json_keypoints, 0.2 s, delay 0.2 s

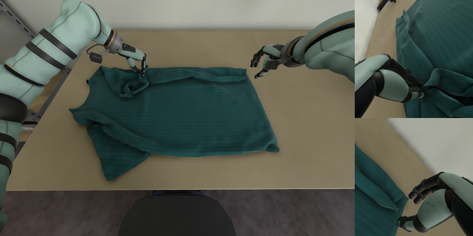R 607 -274 81, 17 0 -99, 99 0 17, 35, tips 12 15 105, 17 63 105, 3 64 105. L 639 141 39, 1 0 -100, -25 97 0, 0, tips 11 -33 105, 18 -42 105, 3 -37 105. Base. Head 0 40. Camera 258 0 360, 49 0 -87, 0 -100 0
{"right": {"points": [586.3, -274.3, 199.3, 579.3, -274.3, 76.3, 634.0, -274.3, 85.7], "thumb": [12.3, 15.3, 104.6], "index": [17.5, 63.3, 105.0], "middle": [3.3, 63.5, 105.2]}, "left": {"points": [638.1, 140.7, 158.8, 636.9, 150.6, 38.8, 641.9, 131.2, 38.8], "thumb": [11.3, -32.7, 105.2], "index": [18.3, -41.8, 105.4], "middle": [3.3, -37.3, 104.7]}, "base": [0.0, 0.0, 0.000], "head": [0.000, 0.698]}

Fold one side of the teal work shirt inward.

{"right": {"points": [586.1, -274.5, 199.4, 579.0, -274.5, 76.4, 634.0, -274.5, 85.9], "thumb": [12.5, 15.2, 104.6], "middle": [3.4, 63.6, 105.3]}, "left": {"points": [614.9, 130.1, 180.1, 622.1, 140.4, 60.3, 627.5, 121.1, 60.7], "thumb": [18.2, -70.5, 82.9], "index": [14.8, -18.1, 91.7], "middle": [5.1, -26.4, 97.6]}}
